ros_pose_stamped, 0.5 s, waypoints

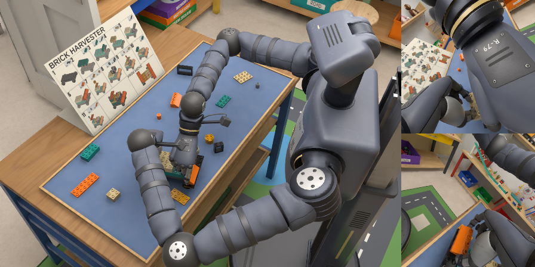R 408 83 829, 0 -1 -100, 0 100 -1, 40, tips 15 8 124, 15 80 125, 6 45 62, -10 43 56, -22 41 51. L 522 52 838, 1 0 -100, -18 98 0, 7, tips 15 -31 125, 15 -63 125, 7 -44 74, -10 -41 66, -21 -39 59. Base. Camera 191 772 1859, 17 -63 -76, -97 -25 0
right_pose: {position: {x: 0.4078, y: 0.0835, z: 0.8292}, orientation: {x: 0.000, y: -1.000, z: 0.005, w: 0.001}}
right_gripper: {position: 0.0399}
right_thumb: {thumb_x: 0.0155, thumb_y: 0.0075, thumb_z: 0.1242}
right_index: {index_x: 0.0155, index_y: 0.0801, index_z: 0.1252}
right_middle: {middle_x: 0.0062, middle_y: 0.0448, middle_z: 0.0623}
right_ring: {ring_x: -0.0103, ring_y: 0.0429, ring_z: 0.0562}
right_little: {little_x: -0.0217, little_y: 0.0414, little_z: 0.0511}
left_pose: {position: {x: 0.5222, y: 0.0522, z: 0.8380}, orientation: {x: -0.091, y: 0.996, z: 0.000, w: 0.007}}
left_gripper: {position: 0.0072}
left_thumb: {thumb_x: 0.0151, thumb_y: -0.0313, thumb_z: 0.1245}
left_index: {index_x: 0.0155, index_y: -0.0632, index_z: 0.1255}
left_middle: {middle_x: 0.0066, middle_y: -0.0437, middle_z: 0.0737}
left_ring: {ring_x: -0.0097, ring_y: -0.0407, ring_z: 0.0660}
left_little: {little_x: -0.0210, little_y: -0.0393, little_z: 0.0594}
base: {forward: 0.0000, left: 0.0000, turn_left: 0.000}

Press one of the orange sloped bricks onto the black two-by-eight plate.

right_pose: {position: {x: 0.4088, y: 0.0828, z: 0.8262}, orientation: {x: 0.000, y: -1.000, z: 0.004, w: 0.001}}
right_gripper: {position: 0.0250}
right_thumb: {thumb_x: 0.0172, thumb_y: 0.0310, thumb_z: 0.1218}
right_index: {index_x: 0.0174, index_y: 0.0583, index_z: 0.1213}
right_middle: {middle_x: 0.0061, middle_y: 0.0448, middle_z: 0.0622}
right_ring: {ring_x: -0.0106, ring_y: 0.0425, ring_z: 0.0556}
right_little: {little_x: -0.0209, little_y: 0.0405, little_z: 0.0519}
left_pose: {position: {x: 0.5220, y: 0.0517, z: 0.8328}, orientation: {x: -0.091, y: 0.996, z: -0.001, w: 0.004}}
left_gripper: {position: 0.0076}
left_thumb: {thumb_x: 0.0166, thumb_y: -0.0308, thumb_z: 0.1250}
left_index: {index_x: 0.0154, index_y: -0.0630, index_z: 0.1255}
left_middle: {middle_x: 0.0066, middle_y: -0.0436, middle_z: 0.0735}
left_ring: {ring_x: -0.0097, ring_y: -0.0407, ring_z: 0.0661}
left_little: {little_x: -0.0207, little_y: -0.0394, little_z: 0.0595}
